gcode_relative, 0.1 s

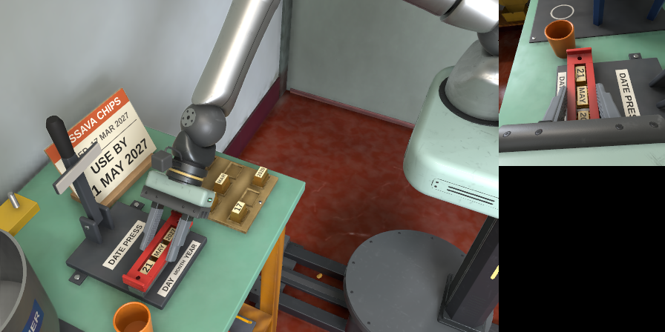R 460 518 45, 0 77 -64, 100 0 -1, 40. Camera 114 899 767, 29 -62 -72, -90 -43 0

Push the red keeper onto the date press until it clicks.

G91 G1 X-0.1 Y-0.1 Z-2.0 A0.0 B0.0 C0.0 S30.4
